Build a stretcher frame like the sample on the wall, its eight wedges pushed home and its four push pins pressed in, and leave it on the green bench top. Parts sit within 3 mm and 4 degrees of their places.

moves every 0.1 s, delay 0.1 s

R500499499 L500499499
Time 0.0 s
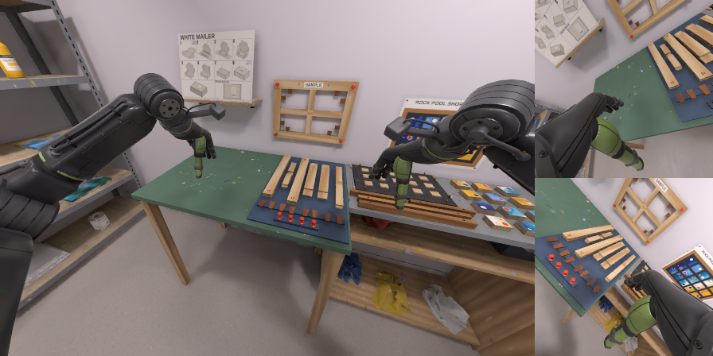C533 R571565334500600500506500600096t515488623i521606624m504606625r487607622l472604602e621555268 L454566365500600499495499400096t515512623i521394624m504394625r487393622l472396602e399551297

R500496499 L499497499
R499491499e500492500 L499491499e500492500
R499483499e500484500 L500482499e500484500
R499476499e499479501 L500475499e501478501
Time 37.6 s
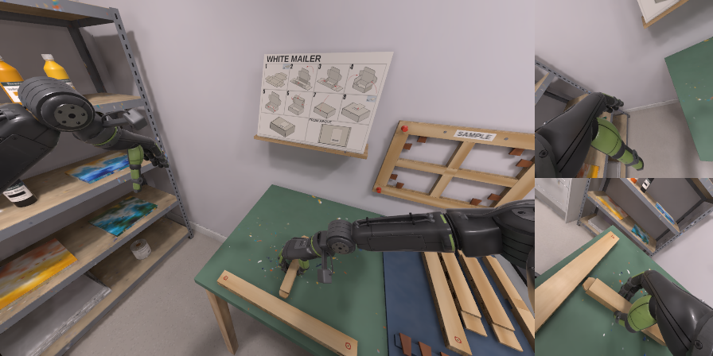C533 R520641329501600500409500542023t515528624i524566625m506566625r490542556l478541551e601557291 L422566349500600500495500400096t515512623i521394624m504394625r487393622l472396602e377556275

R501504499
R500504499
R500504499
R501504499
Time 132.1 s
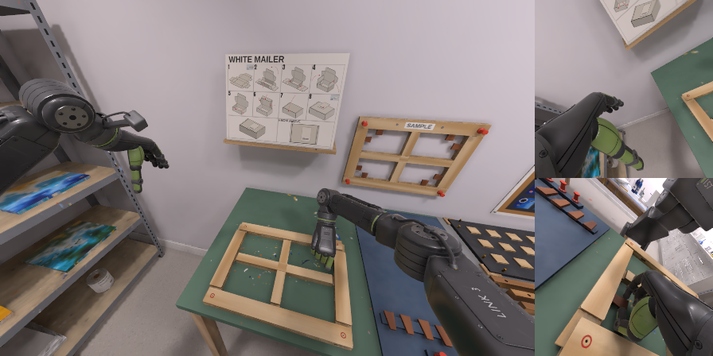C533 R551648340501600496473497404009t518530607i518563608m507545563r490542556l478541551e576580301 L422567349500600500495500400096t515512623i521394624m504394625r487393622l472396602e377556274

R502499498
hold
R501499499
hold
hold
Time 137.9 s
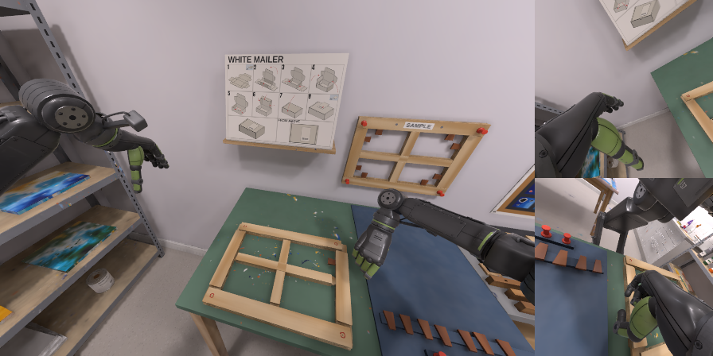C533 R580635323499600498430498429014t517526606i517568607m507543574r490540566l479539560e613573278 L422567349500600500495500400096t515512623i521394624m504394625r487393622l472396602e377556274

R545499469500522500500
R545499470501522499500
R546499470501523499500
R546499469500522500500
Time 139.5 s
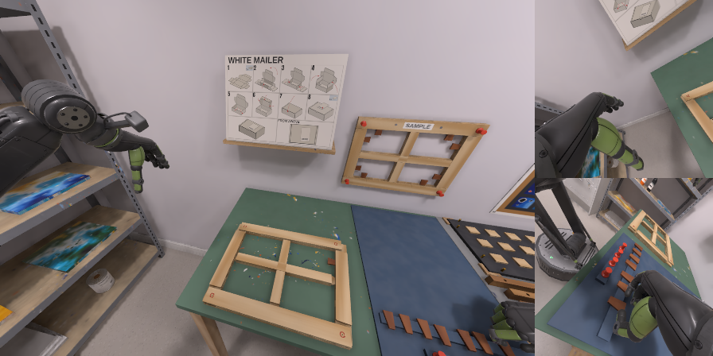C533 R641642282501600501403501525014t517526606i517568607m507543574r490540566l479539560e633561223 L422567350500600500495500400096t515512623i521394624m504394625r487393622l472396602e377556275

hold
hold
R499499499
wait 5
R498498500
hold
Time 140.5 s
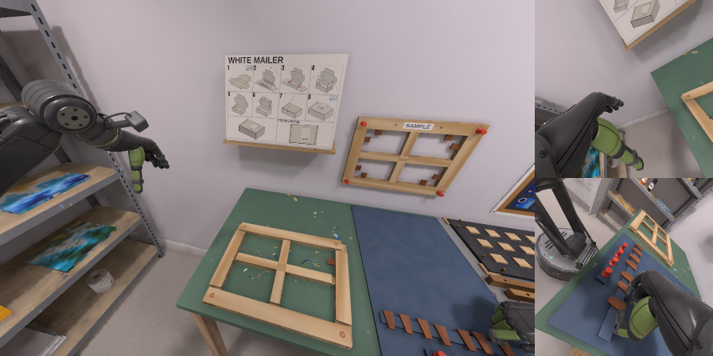C533 R641642282501600501403501525014t517526606i517568607m507543574r490540566l479539560e633561223 L422567350500600500495500400096t515512623i521394624m504394625r487393622l472396602e377556275

hold
hold
R500502501501501502500
R501505503502501503500
R500507502501500503500
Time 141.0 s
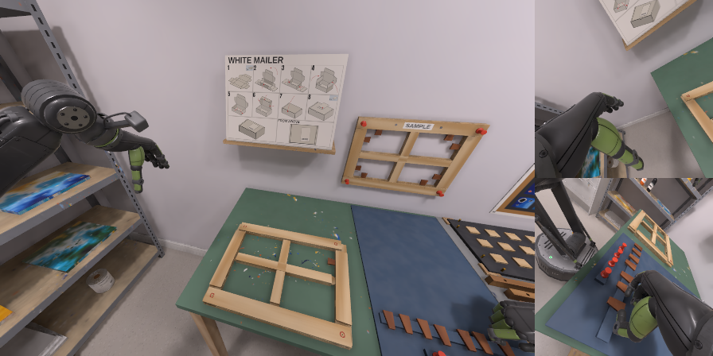C533 R641642283500600501403500526014t517526606i517568607m507543574r490540566l479539560e633561223 L422567350500600500495500400096t515512623i521394624m504394625r487393622l472396602e377556275

R500506501500500502500
R500504500
R499503500
R499502499
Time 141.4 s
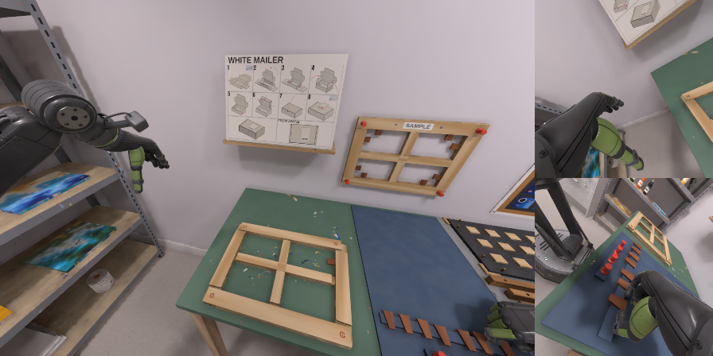C533 R641645284497600502404496526014t517526606i517568607m507543574r490540566l479539560e633563226 L422567350500600500495500400096t515512623i521394624m504394625r487393622l472396602e377556275

hold
hold
hold
Rt500505500i500496500
hold
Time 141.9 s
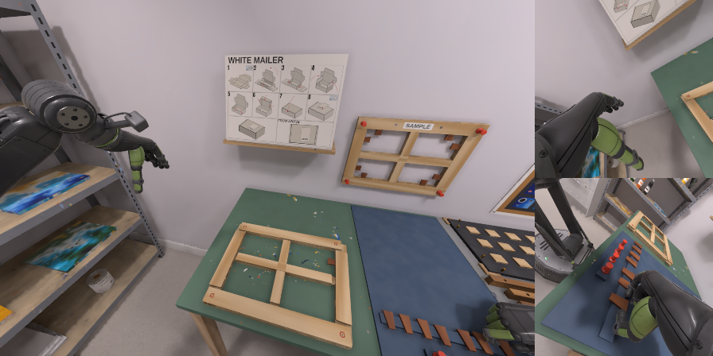C533 R641646284497600502404496526014t517526606i517568607m507543574r490540566l479539560e633563226 L422567350500600500495500400096t515512623i521394624m504394625r487393622l472396602e377556275

Ri500496500
Ri501496500
Rt500498500i500500501
Rt500500499i500497499m500500499r500500499l500500499
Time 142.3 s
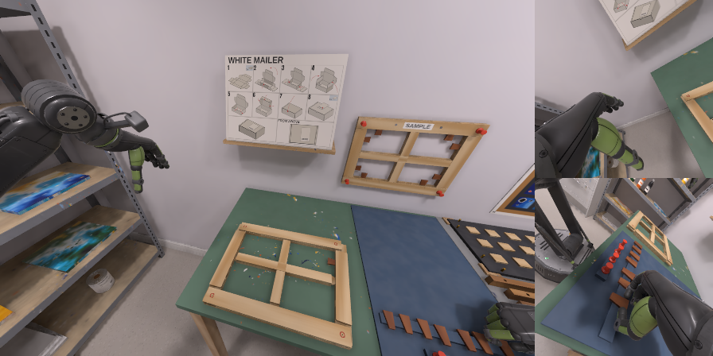C533 R641646284497600502404496526008t517530607i518564608m507543574r490540566l479539560e633563226 L422567350500600500495500400096t515512623i521394624m504394625r487393622l472396602e377556275

Rt501503498i501495497m500500497r500500497l500500497
Rt501507497i501492496
Rm500500497r500500497
Rt500508497i501492497m500500497r500500497l501501498
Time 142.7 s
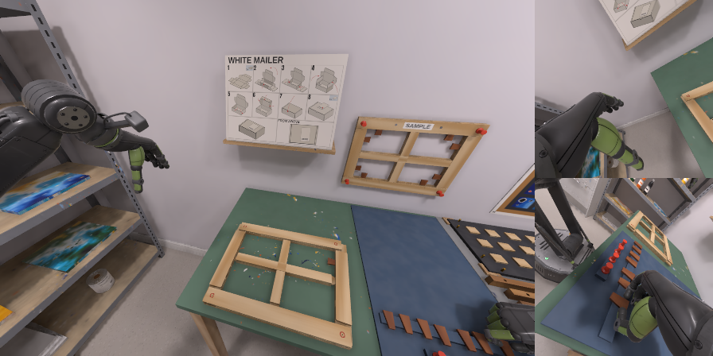C533 R641646284497600502404496526008t518530606i518563607m507544571r490540563l479539557e633563226 L422567350500600500495500400096t515512623i521394624m504394625r487393622l472396602e377556275

Rm500500497l501501498
Rm500500497r500500497l501501498
Rm500500497r500500497l500500498
hold
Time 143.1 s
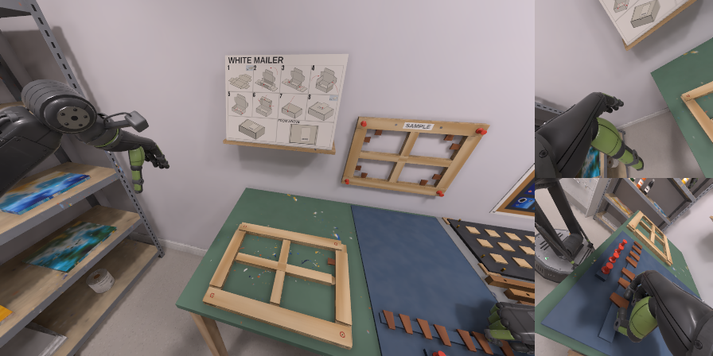C533 R642646284497600502404497526008t517530607i518563608m507544568r490540560l479540555e633563226 L422567350500600500495500400096t515512623i521394624m504394625r487393622l472396602e377556275

Rm500500497r500501497l500500498
hold
hold
R499489500m500501498r499501499l500501499
R498478500500501500500
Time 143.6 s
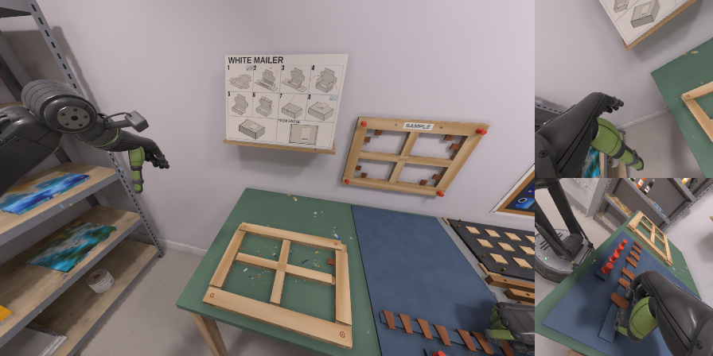C533 R641646284497600502404497526008t517530607i518563608m507544564r491541557l479540552e633563226 L422567350500600500495500400096t515512623i521394624m504394625r487393622l472396602e377556275

R493473504500506500500
R485475508500513500500r500502499l500501499e500492479
R476484513500521500500e498493477
R469493517500527500500e497493477
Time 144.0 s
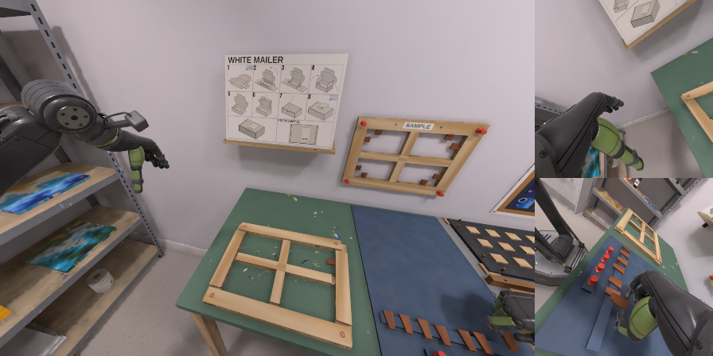C533 R637636287497600502408497539008t517530607i518563608m507545563r490543556l478542551e632559220 L422567350500600500495500400096t515512623i521394624m504394625r487393622l472396602e377556275

R469498517500527500500
R472499516500525500500
R476500514500522500500
R479499512500519500500
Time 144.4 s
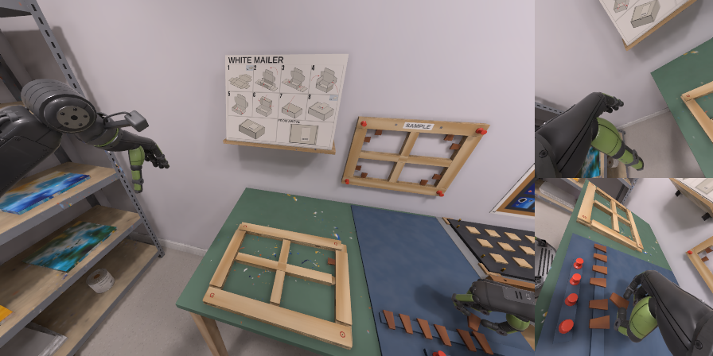C533 R625635294498600503430497571008t517530607i518563608m507545563r490543556l478542551e631557213 L422567350500600500495500400096t515512623i521394624m504394625r487393622l472396602e377556275

R482499510500516500500
R485499508500514501500
R486499507500513501500
R486499507500513500500
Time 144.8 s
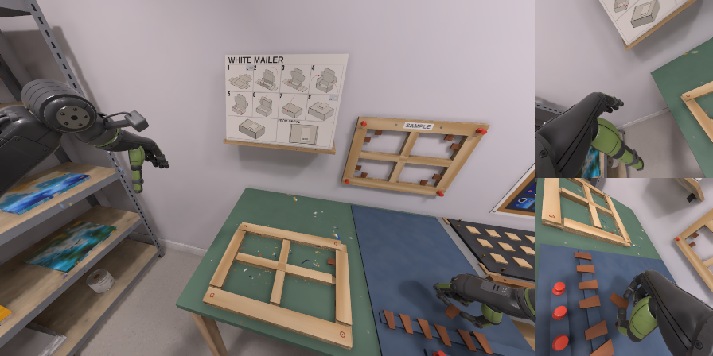C533 R618635299498600503448497586008t517530607i518563608m507545563r490543556l478542551e631555211 L422567350500600500495500400096t515512623i521394624m504394625r487393622l472396602e377556275

R488499507500511500500
R490499506500509500500
R491499505500509500500
R490499505500509500500
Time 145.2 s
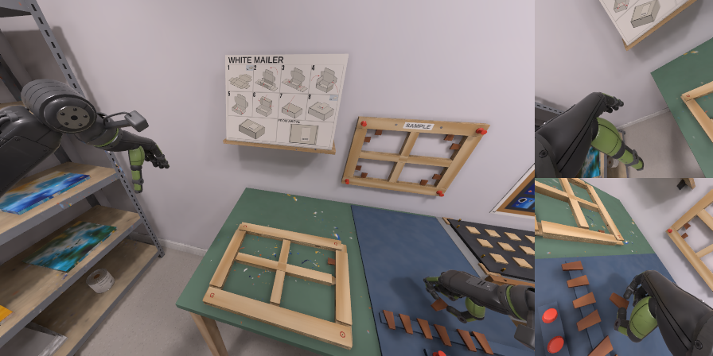C533 R613635302499600503462497593008t517530607i518563608m507545563r490543556l478542551e631553213 L422567350500600500495500400096t515512623i521394624m504394625r487393622l472396602e377556275

R490499505500508500500
R491499504500508500500
R491499504500509500500
R490499505500509500500
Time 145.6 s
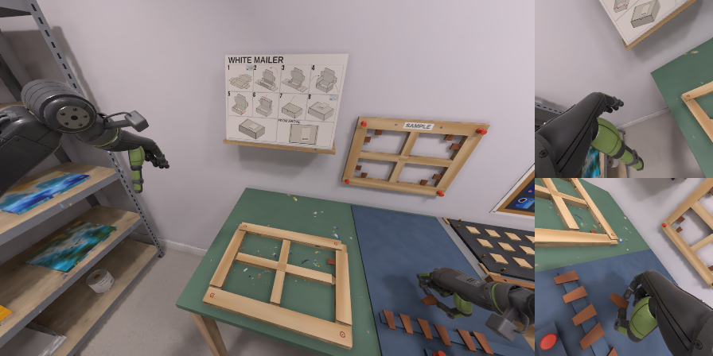C533 R609635304499600503474497597008t517530607i518563608m507545563r490543556l478542551e631553214 L422567350500600500495500400096t515512623i521394624m504394625r487393622l472396602e377556275

R490499506500509500500
R489498506500510500500
R489499506500511500500
R489499507500511500500
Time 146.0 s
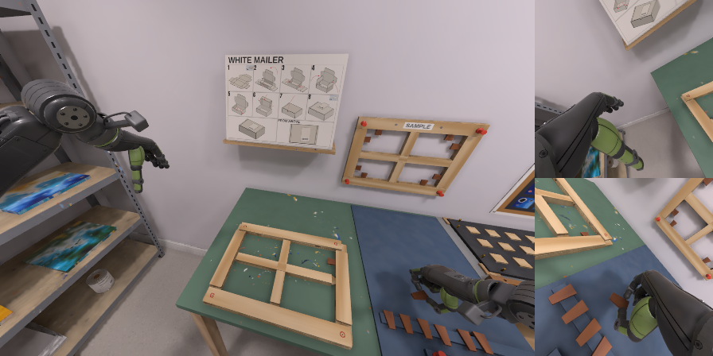C533 R604635307499600503488497599008t517530607i518563608m507545563r490543556l478542551e632555217 L422567350500600500495500400096t515512623i521394624m504394625r487393622l472396602e377556275

R488499507500511500500
R488499507500511500500
R486499508500513500500
R483499509500515500500
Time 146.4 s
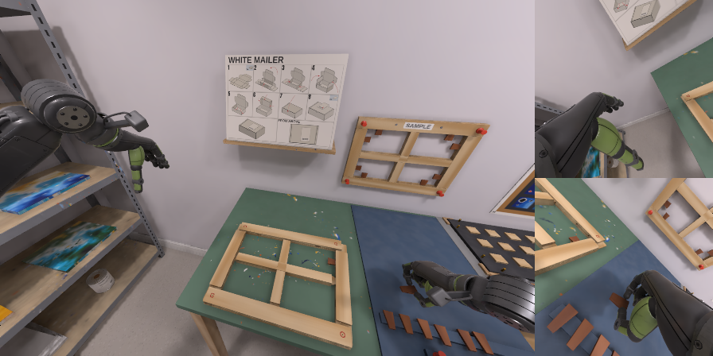C533 R600635310499600503505497600008t517530607i518563608m507545563r490543556l478542551e633558221 L422567350500600500495500400096t515512623i521394624m504394625r487393622l472396602e377556275

R481499511500517500500
R480499512500518500500
R478499513500520500500
R476498514500522500500
